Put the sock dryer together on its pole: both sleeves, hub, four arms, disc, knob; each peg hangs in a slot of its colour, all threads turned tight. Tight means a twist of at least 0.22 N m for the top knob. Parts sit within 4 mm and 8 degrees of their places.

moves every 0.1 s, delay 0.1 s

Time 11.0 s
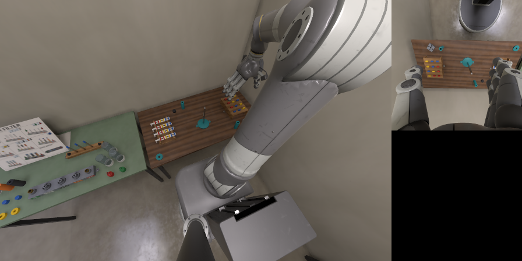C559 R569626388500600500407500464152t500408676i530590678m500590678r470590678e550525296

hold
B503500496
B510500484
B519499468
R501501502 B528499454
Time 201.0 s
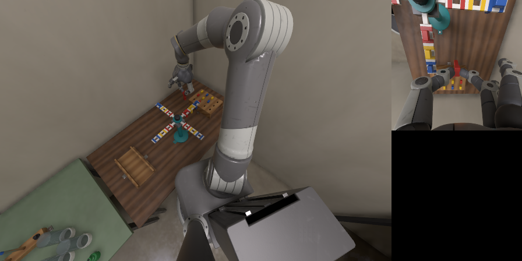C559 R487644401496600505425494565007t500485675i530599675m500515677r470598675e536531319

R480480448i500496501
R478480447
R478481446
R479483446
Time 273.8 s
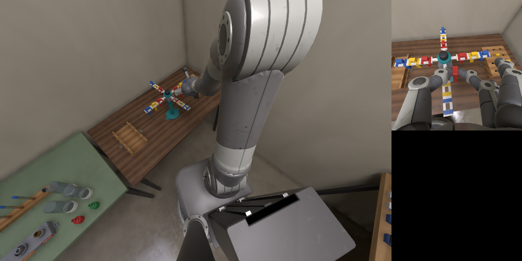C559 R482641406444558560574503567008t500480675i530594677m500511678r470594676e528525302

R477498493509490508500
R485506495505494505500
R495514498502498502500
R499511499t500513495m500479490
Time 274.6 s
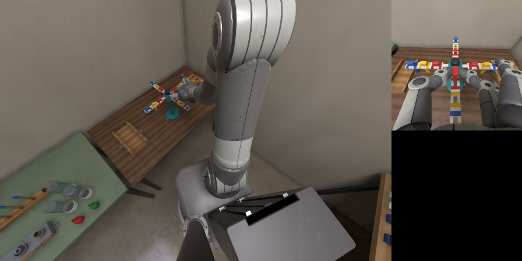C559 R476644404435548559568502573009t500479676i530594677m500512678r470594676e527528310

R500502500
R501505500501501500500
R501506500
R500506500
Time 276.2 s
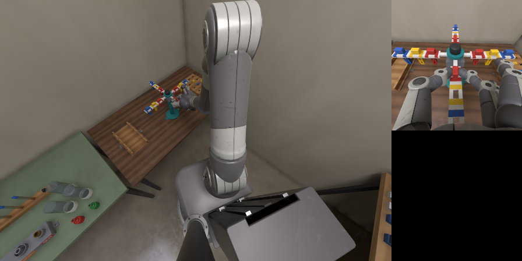C559 R476660404435547560568501573009t500480676i530594677m500512678r470594676e524535326

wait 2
Rt500505498i500501500m500491496r500501500
Rt500502500m500496499
Rt500499500i500499500m500501500r500499500
Rt500498500i500499500m500502500r500499500
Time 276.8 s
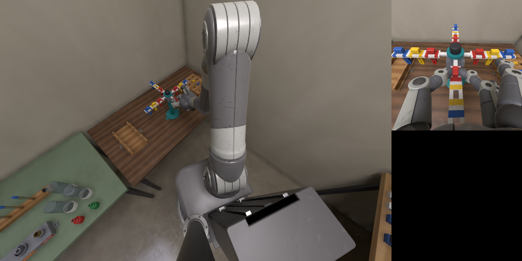C559 R475660404435547560568501573010t500479676i530595677m500513678r470595676e524536326

Rt500497500m500503500
Rt500496500m500504500
Rt500492500i500513494m500512500r500513494
Rt500494500i500517491r500517491
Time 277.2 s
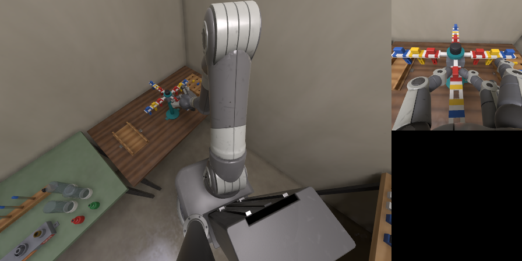C559 R475660404435547560568501573017t500476676i530594677m500516678r470594676e524536326

Rt500497500i500517491m500508500r500521488
Ri500516489r500518488
Rt500501500i500515489r500514489
R502492498i500512491r500509493
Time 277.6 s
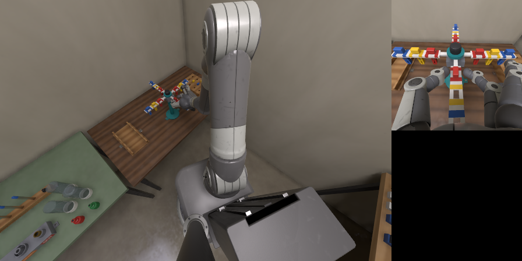C559 R475660404435547560568501573031t500471676i530615665m500526678r470617663e524536326

R505483496500500499500i500507494r500505496
R509475500498496498500r500503498
R512471507496491496500i500502498r500501499
R514477515495488494500i500505496
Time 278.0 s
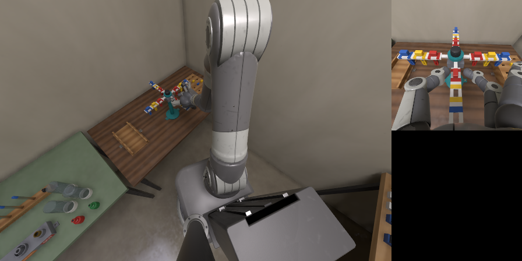C559 R478652404434550556565501576030t500472676i530621660m500526678r470625657e528530317

R515488519495486493500
R515496521495486492500i500503497r500502498
R516500524495484491500
R516503526495482489500r500504496e491516529
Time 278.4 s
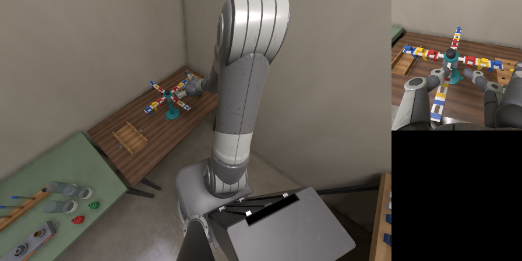C559 R484647411430561538549501587030t500472676i530625656m500526678r470622660e530532321

R516506528494481488500e487520533
R515507529495478486500e491524537
R519506530496476485500e494528539
R519506530497476484500
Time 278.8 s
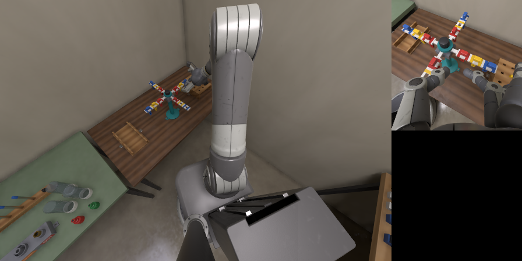C559 R492650423436576511519502598030t500472676i530625656m500526678r470622659e526543337

R517508530499475483500r500503497
R517508530501474482500
R518507531503473482500r500504496
R518508531505473483500
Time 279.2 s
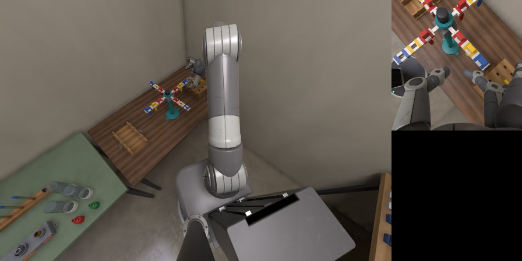C559 R501654436458590489481503598030t500472676i530625656m500526678r470621660e523559353

R517509531506473483500
R518511532508474484500
R518513532509475485500
R517515527509478488500
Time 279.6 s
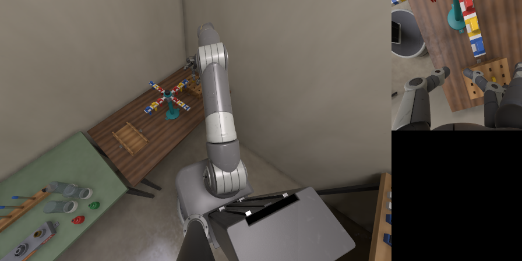C559 R510658450486598487445504584030t500472676i530625656m500526678r470621660e520575362

R514515522508481491500
R509514515507486493500
R504513509505491495500
R501507503503495498500
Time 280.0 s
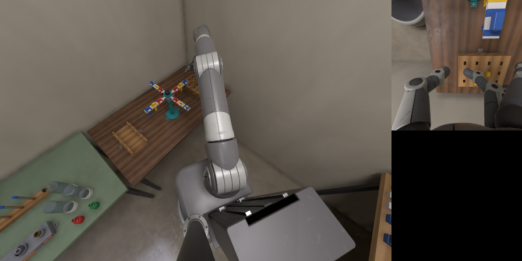C559 R515665458502600495427505568030t500472676i530625656m500526678r470621660e518580364

R500502501
hold
hold
hold
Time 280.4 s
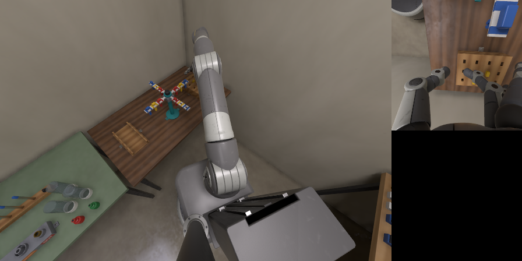C559 R516666459503600497425504566030t500472676i530625656m500526678r470621660e517580364

B508500500
B523500500
R499502502 B537500500
B548500500
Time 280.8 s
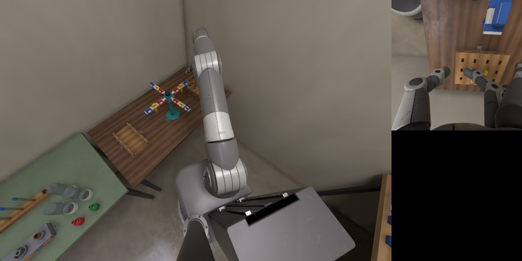C559 R515665460503600498425504566030t500472676i530625656m500526678r470621660e516579367

B554500500
B555500500
B551500501
B542500501
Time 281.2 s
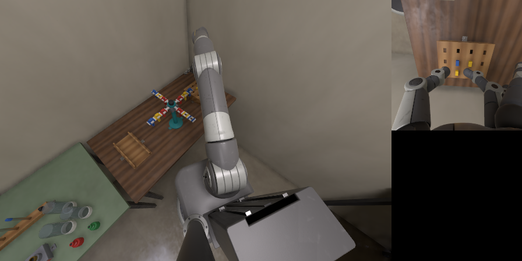C559 R516666459503600497425504566030t500472676i530625656m500526678r470621660e517579366

B529500500
B514500500
hold
hold
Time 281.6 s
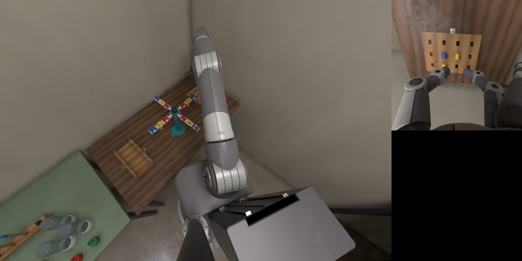C559 R516666459503600497425504566030t500472676i530625656m500526678r470621660e518580364

hold
hold
R500509500t500501500i500499501m500499500r500503497
R500519500t500504499i500496503m500494499r500501499
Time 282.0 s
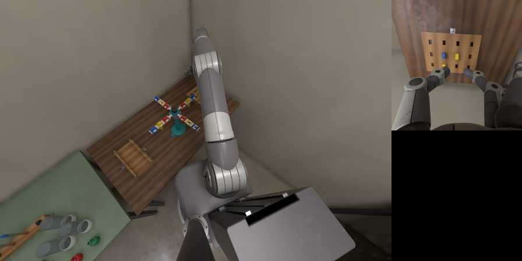C559 R516666459503600497425504566030t500472676i530625656m500526678r470621660e517580364

R500529500t500502500i500499501m500498500r500503497
R501533501t500505498i500497502m500494498r500502498
R501533500t500499500i500502498m500501500r500505496
R500529500m500502501r500503497
